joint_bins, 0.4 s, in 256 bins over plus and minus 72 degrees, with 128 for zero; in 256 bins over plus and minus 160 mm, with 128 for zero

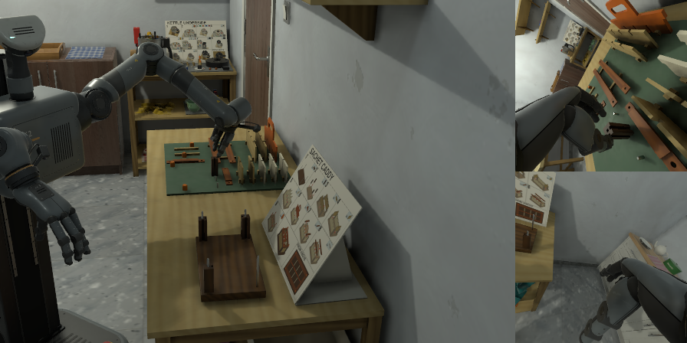R joints 25 65 5 124 62 -97 35, 534 -336 274, 0 0 -100, 100 0 0, 96, tips 17 -13 122, 29 106 123, 6 107 125, -18 107 121. L joints 23 113 -50 105 94 -100 127, 296 612 106, -28 -24 -93, 63 -77 1, 36, tips 17 -21 124, 26 -73 125, 6 -72 125, -13 -40 66. Torso joints 544. Base. Camera 1363 -1011 879, -44 80 -40, 87 49 2

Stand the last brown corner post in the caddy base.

128 128 128 128 128 128 128 255 128 128 128 128 128 128 128 128 128 128 128 128 127 127 127 128 127 129 129 95 128 128 128 128 128 128 128 128 128 128 128 128 128 128 128 128
